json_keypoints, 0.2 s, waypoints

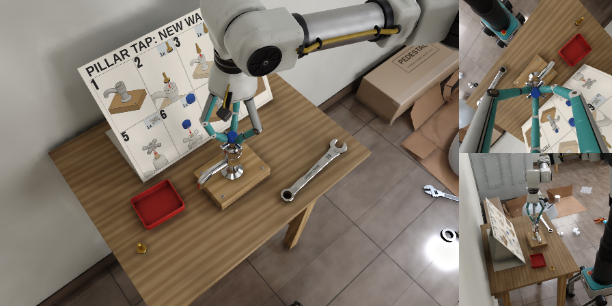R 523 -84 1015, 0 0 -100, 97 24 0, 17, tips 0 -15 199, 13 8 199, -12 7 199. Base. Camera 177 175 1633, 43 -31 -85, -59 -81 0
{"arm": {"points": [523.2, -84.5, 1134.7, 505.4, -88.5, 1014.7, 540.9, -79.9, 1014.7], "thumb": [0.0, -14.7, 199.0], "index": [12.8, 8.1, 199.5], "middle": [-12.2, 7.3, 199.0]}, "base": [0.0, 0.0, 0.000]}

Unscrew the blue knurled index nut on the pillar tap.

{"arm": {"points": [523.3, -85.5, 1135.4, 516.0, -93.5, 1015.4, 529.9, -76.9, 1015.5], "thumb": [0.0, -4.0, 195.9], "index": [-1.3, -1.5, 193.9], "middle": [0.0, 0.3, 194.6]}, "base": [-0.1, -0.1, 0.000]}
